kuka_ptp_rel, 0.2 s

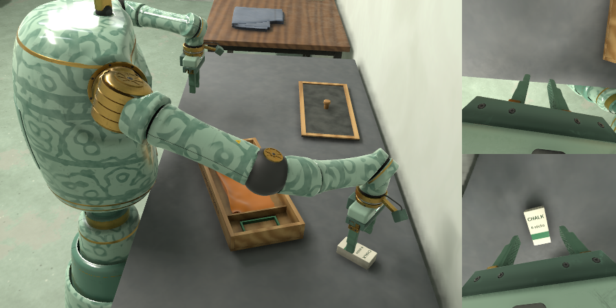R joints 74 40 -79 52 107 -93 97, 577 -393 65, -1 0 -100, -85 -53 1, 80. L joints 40 76 -44 126 110 -108 51, 351 351 144, -1 -1 -100, -49 -87 2, 36. Torso joints 354. Base. Camera -5 -1110 897, 26 78 -57, 95 -30 2

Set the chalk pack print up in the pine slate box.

R: PTP_REL {A1 -2.15, A2 -1.54, A3 0.36, A4 -2.97, A5 -2.09, A6 3.70, A7 -2.39}
